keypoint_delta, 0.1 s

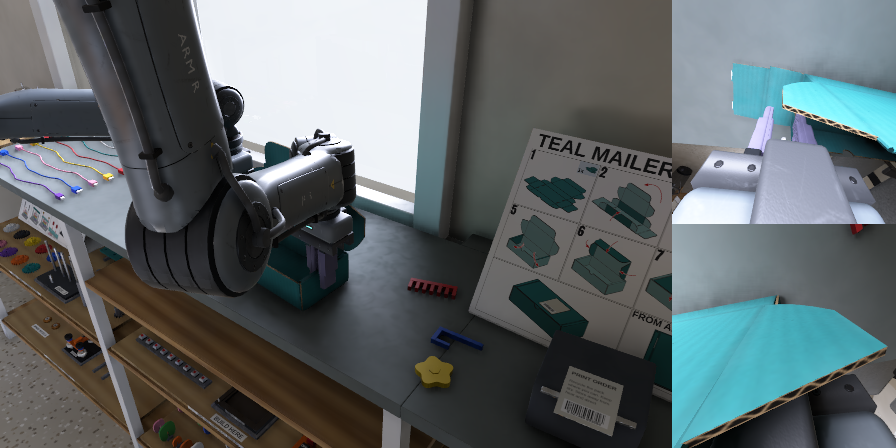R -32 524 701, 1 100 0, 74 0 -68, 12. L -202 492 865, 1 100 0, 74 0 -67, 30. Base. Camera 565, -1 52 86, 100 2 0

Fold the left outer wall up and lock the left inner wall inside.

R498507497504501494494501504 L463501532503499495495499503
